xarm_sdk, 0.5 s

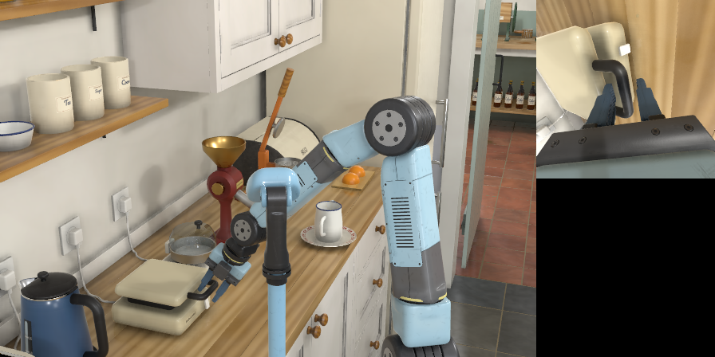R 280 540 1009, 0 53 -85, 1 -85 -53, 34. Camera -1125 -168 1855, 88 34 -33, 36 -93 -1
arm.set_servo_cartesian([280.2, 540.0, 1008.9, -148.1, -0.3, 0.8])
arm.set_gripper_position(306)

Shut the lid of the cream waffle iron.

arm.set_servo_cartesian([281.5, 504.2, 1077.5, -148.1, -0.3, 0.8])
